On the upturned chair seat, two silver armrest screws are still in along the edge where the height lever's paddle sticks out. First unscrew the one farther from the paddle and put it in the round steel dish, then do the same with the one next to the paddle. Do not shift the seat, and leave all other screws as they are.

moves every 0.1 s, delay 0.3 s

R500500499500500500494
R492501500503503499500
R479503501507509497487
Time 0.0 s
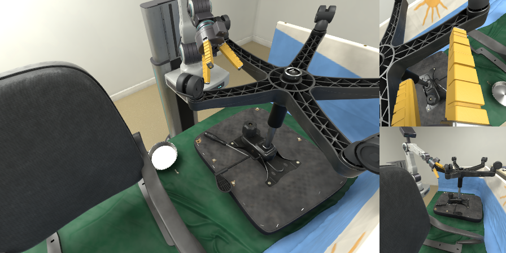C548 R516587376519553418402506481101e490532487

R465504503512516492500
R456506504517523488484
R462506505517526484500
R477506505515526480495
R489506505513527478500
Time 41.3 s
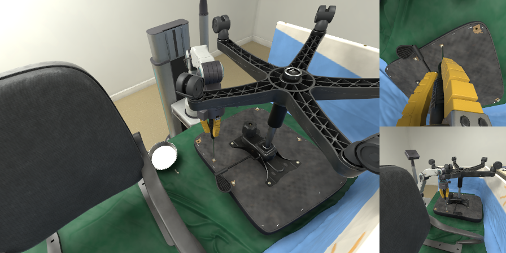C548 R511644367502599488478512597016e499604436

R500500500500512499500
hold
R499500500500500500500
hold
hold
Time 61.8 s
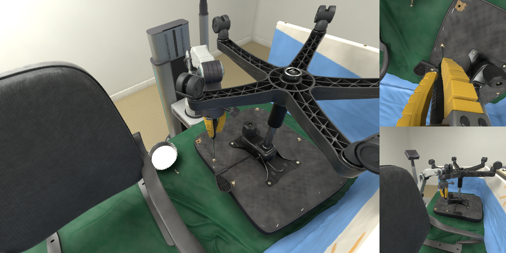C548 R511643366502599487537511592016e499604436

R500502499
R500505500
R500506500500496500500
R500504499500477503500
R500502499499457506500
R500502499499447507500
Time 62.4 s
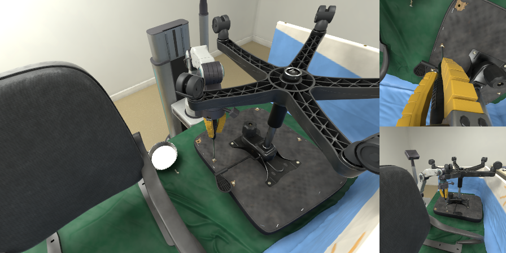C548 R511645366502599487537511592016e499604436

R500502499499444507500
R500502499500444507500
R500502500500444507500
R500502500500444507500
R500502500500444507500
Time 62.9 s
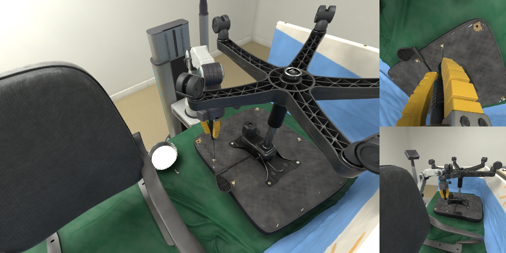C548 R511645366502599487474513596016e499604436

R500502500500443507500
R500502500500443507500
R500502500500444507500
R500502500500444507500
R500503501500444507500
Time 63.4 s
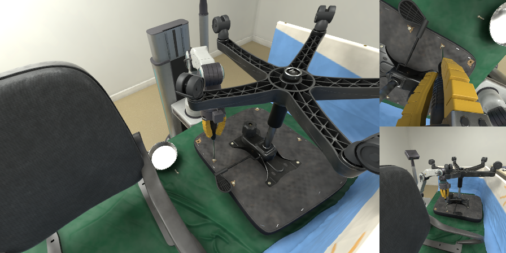C548 R511645366502599488401504516016e499604436

R500503501500444507500
R500503501500443507500
R500503500500443507500
R500503500500444507500
R500503500499444507500
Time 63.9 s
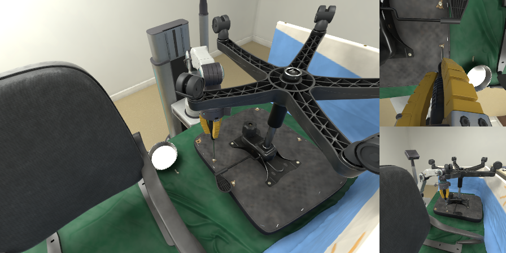C548 R511645366502599488436492424016e499604436

R500503500499444507500
R500503500499444507500
R500503500499444507500
R500503500499443507500
R500503499499443507500
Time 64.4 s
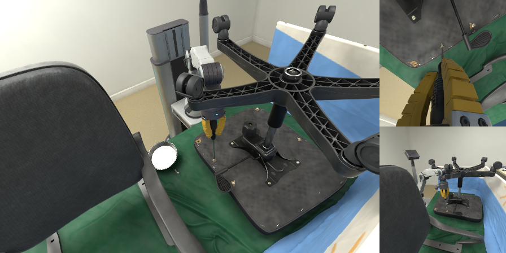C548 R511645366502599487534487407016e499604436

R500503499499448507500
R500503499499467504500
R500503499500487502500
R500503499
hold
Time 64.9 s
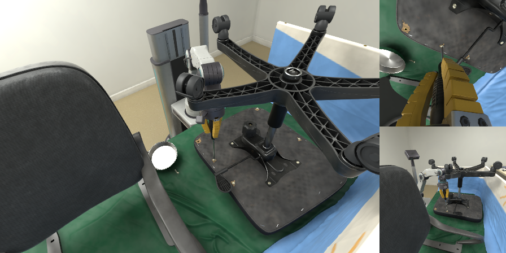C548 R511645366502599487598495481016e499604437

R500502499500500500500
R500498500501505499500
R500494500501513498500
R499494500501530496500
R499498500501545494500
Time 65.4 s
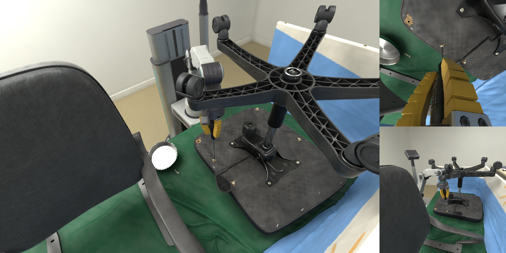C548 R511645366502599487599497490016e499604437

R500500500502552494500
R500499500502554494500
R500500500502554494500
R500500500502554494500
R500500500502554494500
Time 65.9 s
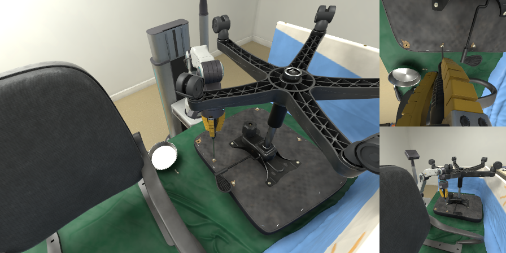C548 R511643366502599488568490428016e499604436

R500500500502554494500
R500499500502554494500
R500499500501554494500
R500500500501554494500
R500500500501554494500
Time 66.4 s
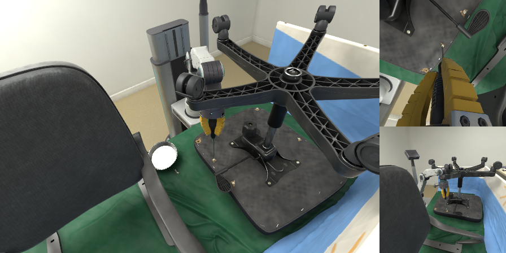C548 R511643366502599489473490404016e499605435

R500500500501554494500
R500500500501554494500
R500500500501554494500
R501500500501554494500
R501499500501554494500
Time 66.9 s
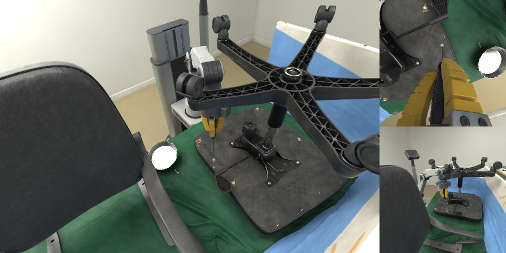C548 R511643366502599489404499473016e499605435

R500499500501554494500
R500500500501554493500
R500500500501554493500
R500500500501554493500
R499500499501554493500
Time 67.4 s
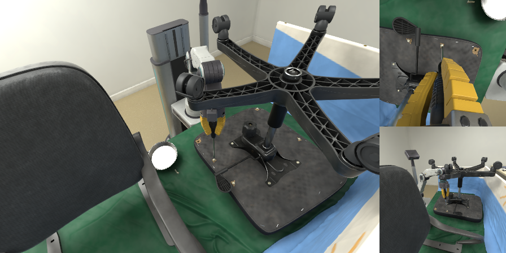C548 R511643366502599488426509567016e500605435

R499499500501554493500
R500499500500550493500
R500500500500531496500
R500500500501511499500
R500500499500502500500
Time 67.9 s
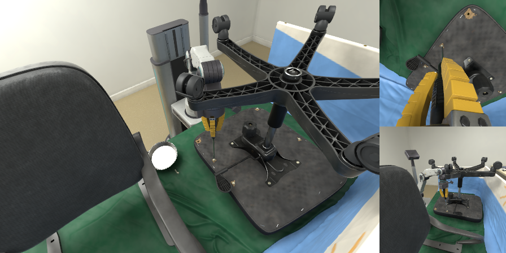C548 R511643366502599487519512597016e499604436

hold
R500500500500500500500
hold
R499500501
hold
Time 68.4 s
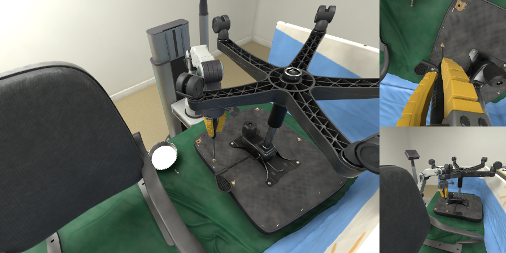C548 R511643366502599487537511592016e499604436

R499499501
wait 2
R500500500
hold
R501502499
R501503499
R501505499
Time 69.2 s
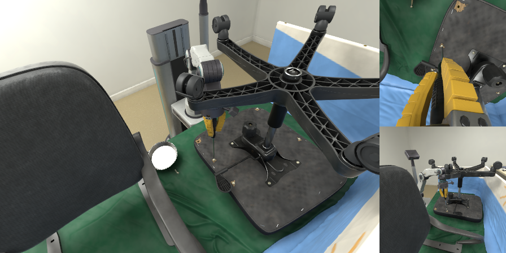C548 R511643367502599487537511592016e499604437

R500506499500496500500
R500504499500477503500
R500502499499457506500
R500502499499447507500
R500503499499445507500
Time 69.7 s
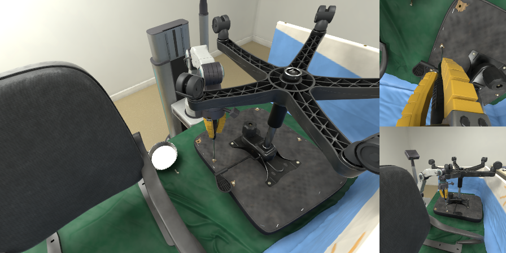C548 R511645366502599487531512594016e499604437

R500503499500444507500
R500503499500444507500
R500503500500444507500
R500503500500443507500
R501503500500443507500
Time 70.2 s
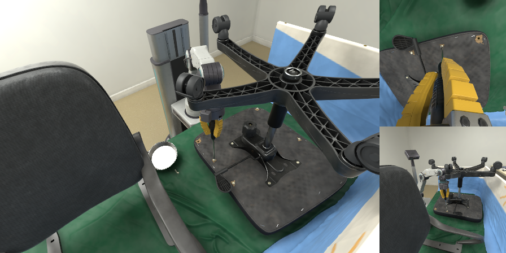C548 R511645366502599488438511577016e499604436

R501503500500444507500
R501503500500444507500
R501503501500444507500
R501503501500444507500
R501503501500443507500
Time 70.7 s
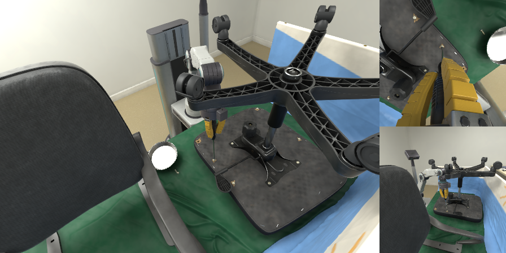C548 R511645366502599488401500485016e499604436

R501503500501443507500
R501503500500444507500
R501504501500444507500
R501504501500444507500
R501504501500444507500
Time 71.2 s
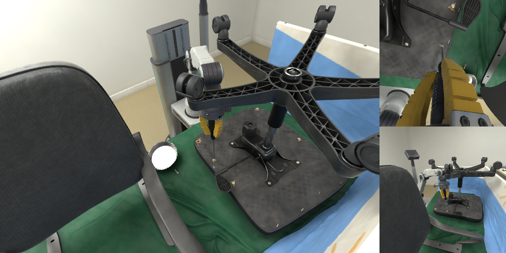C548 R511645366502599487463489408016e499604436

R500504501500443507500
R500504500499443507500
R500504500499444507500
R500504500499444508500
R500504499500448507500
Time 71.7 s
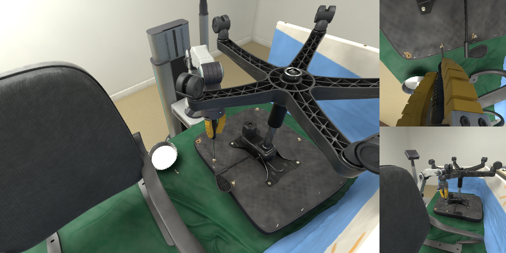C548 R511645366502599486562488422016e499604437

R500504499500467505500
R500504499501487502500
hold
hold
R499499500501505499500
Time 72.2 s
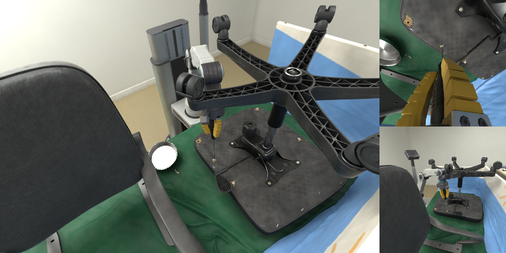C548 R511645366502599486600496491016e499604437

R499495501501513498500
R499494501501530496500
R500497500502546494500
R500500500502552494500
R500501500502553494500
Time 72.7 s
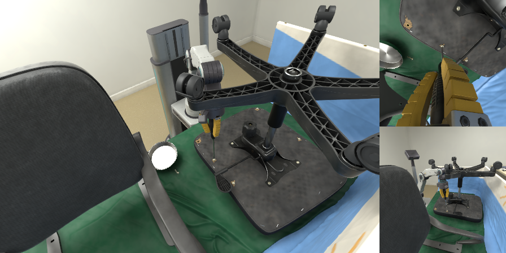C548 R511643367502599487597495477016e499604437

R500500500502554494500
R500500499502554494500
R500500499502554494500
R500499500502554494500
R500499501502554494500
